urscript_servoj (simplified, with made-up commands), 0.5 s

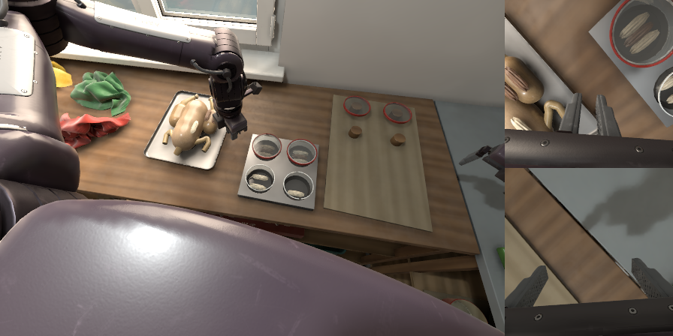R joints 98 60 -118 70 -58 0 131, 580 -501 122, 25 -13 -96, -48 -88 0, 110. L joints 103 42 -123 103 -65 -2 111, 485 222 111, 9 7 -99, -62 -78 -11, 18. Torso joints 750. Base. Camera 117 20 661, 44 16 -88, 34 -94 0
right: servoj([1.7104, 1.0541, -2.0616, 1.2294, -1.0205, 0.0059, 2.2799])
right: rq_move(1)
left: servoj([1.8039, 0.7314, -2.1406, 1.8028, -1.1428, -0.0403, 1.9385])
left: rq_move(213)
set_torso([0.750])
set_base([0.000, 0.000, 0.0000])

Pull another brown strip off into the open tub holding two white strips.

right: servoj([1.7094, 1.0540, -2.0616, 1.2297, -1.0191, 0.0055, 2.2803])
right: rq_move(0)
left: servoj([1.7616, 0.7814, -2.0911, 1.4552, -1.2201, 0.1093, 2.1221])
set_base([0.000, 0.000, 0.0004])
